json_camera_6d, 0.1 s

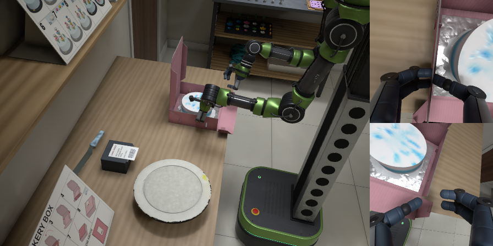R 221 -212 1872, -56 44 70, -15 -89 44, 31, tips 0 -25 129, 12 23 131, -12 24 131. L 72 -19 1746, -25 68 68, 21 -65 73, 0, tips 0 8 128, 12 -6 129, -12 -6 130. Base. Camera 1221, 5 -74 -68
{"right": {"position": [0.221, -0.212, 1.872], "rotation": [-0.813, -0.146, -0.564, -0.146, -0.886, 0.440], "gripper": 0.031, "thumb": [0.000, -0.025, 0.129], "index": [0.012, 0.023, 0.131], "middle": [-0.012, 0.024, 0.131]}, "left": {"position": [0.072, -0.019, 1.746], "rotation": [-0.945, -0.326, -0.024, 0.207, -0.653, 0.728], "gripper": 0.000, "thumb": [0.000, 0.008, 0.128], "index": [0.012, -0.006, 0.129], "middle": [-0.012, -0.006, 0.130]}, "base": [0.000, 0.000, 0.000]}

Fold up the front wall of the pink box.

{"right": {"position": [0.250, -0.201, 1.866], "rotation": [-0.708, -0.042, -0.705, -0.232, -0.929, 0.289], "gripper": 0.031, "thumb": [0.000, -0.024, 0.129], "index": [0.012, 0.024, 0.131], "middle": [-0.012, 0.024, 0.131]}, "left": {"position": [0.072, -0.019, 1.746], "rotation": [-0.945, -0.326, -0.025, 0.207, -0.654, 0.728], "gripper": 0.000, "thumb": [0.000, -0.003, 0.122], "index": [0.012, 0.004, 0.122], "middle": [-0.012, 0.004, 0.124]}, "base": [0.000, 0.000, 0.000]}
